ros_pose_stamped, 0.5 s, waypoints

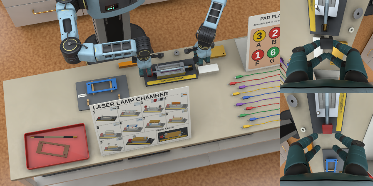R 445 -2 882, 1 1 -100, 98 -21 0, 41, tips 18 -28 131, 19 29 131, -19 25 130, -19 -25 130. L 496 268 889, 0 1 -100, -99 12 0, 22, tips 18 19 130, 19 -19 130, -19 -4 126, -19 6 126. Base. Camera 1239 -310 2625, -36 13 -92, 36 93 -1
right_pose: {position: {x: 0.4447, y: -0.0018, z: 0.8818}, orientation: {x: -0.778, y: -0.629, z: -0.005, w: 0.002}}
right_gripper: {position: 0.0406}
right_thumb: {thumb_x: 0.0183, thumb_y: -0.0283, thumb_z: 0.1309}
right_index: {index_x: 0.0186, index_y: 0.0285, index_z: 0.1310}
right_middle: {middle_x: -0.0186, middle_y: 0.0250, middle_z: 0.1300}
right_ring: {ring_x: -0.0186, ring_y: -0.0249, ring_z: 0.1298}
left_pose: {position: {x: 0.4957, y: 0.2681, z: 0.8887}, orientation: {x: -0.664, y: 0.747, z: 0.003, w: 0.002}}
left_gripper: {position: 0.0215}
left_thumb: {thumb_x: 0.0184, thumb_y: 0.0189, thumb_z: 0.1303}
left_index: {index_x: 0.0186, index_y: -0.0188, index_z: 0.1303}
left_middle: {middle_x: -0.0186, middle_y: -0.0041, middle_z: 0.1255}
left_ring: {ring_x: -0.0186, ring_y: 0.0055, ring_z: 0.1259}
base: {forward: 0.0000, left: 0.0000, turn_left: 0.000}

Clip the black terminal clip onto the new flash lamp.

right_pose: {position: {x: 0.3917, y: -0.1142, z: 0.9208}, orientation: {x: -0.778, y: -0.628, z: -0.004, w: 0.002}}
right_gripper: {position: 0.0401}
right_thumb: {thumb_x: 0.0183, thumb_y: -0.0280, thumb_z: 0.1309}
right_index: {index_x: 0.0186, index_y: 0.0279, index_z: 0.1309}
right_middle: {middle_x: -0.0186, middle_y: 0.0275, middle_z: 0.1306}
right_ring: {ring_x: -0.0186, ring_y: -0.0277, ring_z: 0.1310}
left_pose: {position: {x: 0.4998, y: 0.2423, z: 0.8698}, orientation: {x: -0.634, y: 0.773, z: -0.002, w: 0.002}}
left_gripper: {position: 0.0067}
left_thumb: {thumb_x: 0.0184, thumb_y: -0.0110, thumb_z: 0.1153}
left_index: {index_x: 0.0216, index_y: 0.0252, index_z: 0.0993}
left_middle: {middle_x: -0.0186, middle_y: 0.0215, middle_z: 0.1063}
left_ring: {ring_x: -0.0186, ring_y: -0.0206, ring_z: 0.1065}
base: {forward: 0.0001, left: 0.0000, turn_left: 0.000}
